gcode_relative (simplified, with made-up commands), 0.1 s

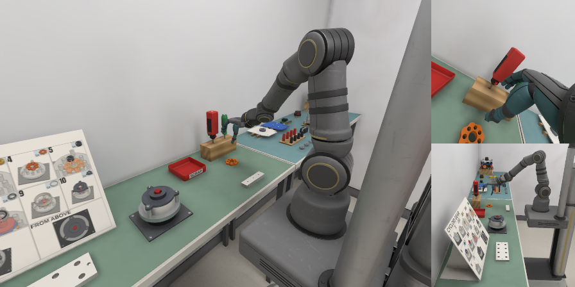R 500 -117 134, 37 13 -92, 92 -20 35, 65, tips 13 1 105, 18 78 105, 3 79 105. Base. Camera -71 489 453, 67 -63 -39, -69 -73 -1

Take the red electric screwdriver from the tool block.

G91 G1 X2.3 Y-0.3 Z14.3 A-0.7 B1.6 C0.3 S63.7
M100 (thumb) 0.1 0.9 0.3
M100 (index) 0.0 -2.6 -0.1
